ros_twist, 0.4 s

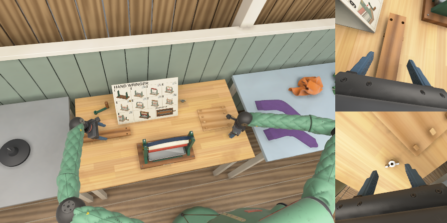R 626 -282 64, -1 0 -100, 78 -63 0, 66. L 825 545 66, -4 -59 -80, -100 6 0, 82. Base. Camera 222 437 1462, 42 -21 -89, -27 -96 10

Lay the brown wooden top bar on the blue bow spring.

right_twist: {linear: {x: 0.001, y: -0.002, z: -0.005}, angular: {x: 0.00, y: 0.00, z: 0.00}}
right_gripper: {position: 0.066}
left_twist: {linear: {x: -0.001, y: 0.002, z: -0.010}, angular: {x: 0.00, y: 0.00, z: 0.00}}
left_gripper: {position: 0.082}
cmd_vel: {linear: {x: 0.000, y: 0.000}, angular: {z: 0.000}}
